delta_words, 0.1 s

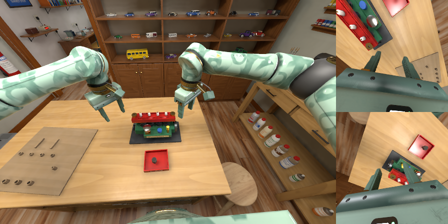R 76 341 338, 0 100 -1, -67 -1 -74, 60. L -223 343 322, 0 100 -1, -67 0 -74, 60. Base. Camera 592, 0 72 70, 100 0 0

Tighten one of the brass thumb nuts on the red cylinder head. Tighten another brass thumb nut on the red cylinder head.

done
